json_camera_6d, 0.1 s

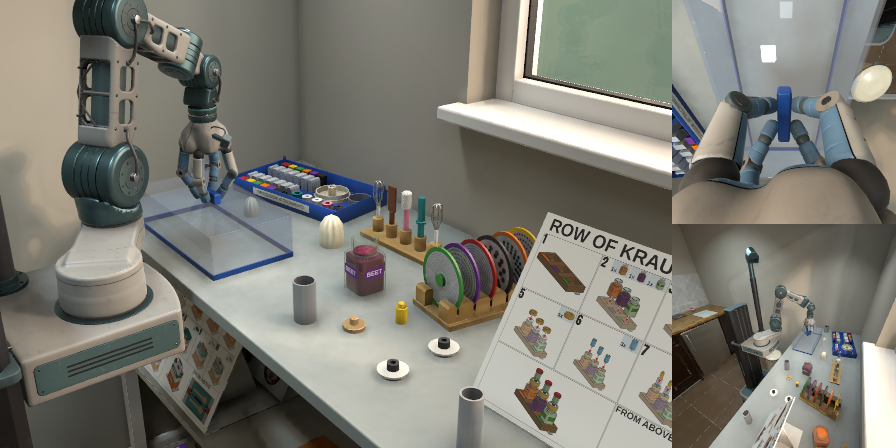R -277 -72 1679, 1 92 39, -99 -5 14, 28, tips 0 -23 158, 24 0 159, 0 24 159, -24 0 159. Base. Camera 701, -1 -92 -39
{"arm": {"position": [-0.277, -0.072, 1.679], "rotation": [-0.152, 0.385, -0.910, -0.988, -0.049, 0.144], "gripper": 0.028, "thumb": [0.000, -0.023, 0.158], "index": [0.024, 0.000, 0.159], "middle": [0.000, 0.024, 0.159], "ring": [-0.024, 0.000, 0.159]}, "base": [0.000, 0.000, 0.000]}

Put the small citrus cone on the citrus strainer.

{"arm": {"position": [-0.277, -0.072, 1.679], "rotation": [-0.152, 0.384, -0.911, -0.988, -0.049, 0.145], "gripper": 0.010, "thumb": [0.000, -0.007, 0.149], "index": [-0.003, 0.000, 0.144], "middle": [0.000, -0.002, 0.144], "ring": [0.001, 0.000, 0.144]}, "base": [0.000, 0.000, 0.000]}
